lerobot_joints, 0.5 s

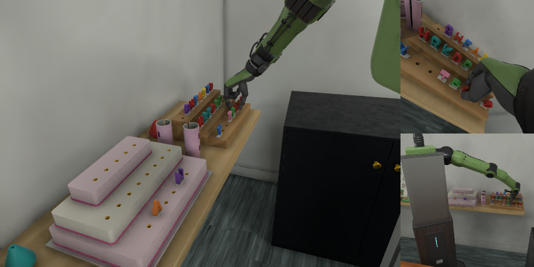R joints -48 64 32 40 87, 77 -741 60, 0 1 -100, 87 -49 0, 11, tips 15 29 124, 15 65 126, 6 44 74, -10 40 66. Torso joints 802. Base. Camera 328 193 478, -11 -87 -48, -99 15 -4
{"j1.pos": -48.3, "j2.pos": 64.0, "j3.pos": 31.8, "j4.pos": 39.8, "j5.pos": 87.2, "grip.pos": 11, "thumb_x.pos": 14.9, "thumb_y.pos": 28.7, "thumb_z.pos": 124.5, "index_x.pos": 15.2, "index_y.pos": 65.3, "index_z.pos": 125.9, "middle_x.pos": 6.2, "middle_y.pos": 43.5, "middle_z.pos": 74.3, "ring_x.pos": -10.0, "ring_y.pos": 40.5, "ring_z.pos": 66.2, "t1.pos": 801.8, "forward.pos": 0.0, "left.pos": 0.0, "turn_left.pos": 0.0}

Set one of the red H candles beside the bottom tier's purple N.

{"j1.pos": -48.0, "j2.pos": 63.5, "j3.pos": 32.8, "j4.pos": 37.3, "j5.pos": 87.8, "grip.pos": 5, "thumb_x.pos": 14.9, "thumb_y.pos": 33.7, "thumb_z.pos": 124.4, "index_x.pos": 15.2, "index_y.pos": 58.3, "index_z.pos": 125.9, "middle_x.pos": 6.5, "middle_y.pos": 44.0, "middle_z.pos": 74.3, "ring_x.pos": -10.0, "ring_y.pos": 40.5, "ring_z.pos": 66.3, "t1.pos": 801.8, "forward.pos": 0.0, "left.pos": 0.0, "turn_left.pos": 0.0}
